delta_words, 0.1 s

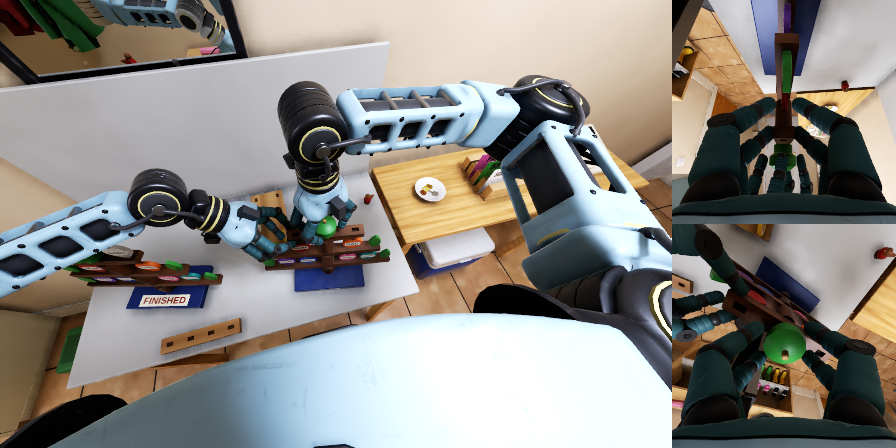R -22 381 215, 2 100 0, 77 -1 64, 40, tips 19 -28 131, 19 28 131, -19 28 131, -19 -28 131. L -108 427 207, 64 77 7, -11 0 99, 16, tips 19 16 131, 19 -16 131, -19 -17 131, -19 17 131. Base. Head -14 60. Camera 659, 0 87 50, 100 0 0

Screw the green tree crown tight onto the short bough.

R right 0 ccw 33t500501500i500500501m500499500r500500501 L right 0 close 1t500500500i500500500m500536478r500464478 B500500500
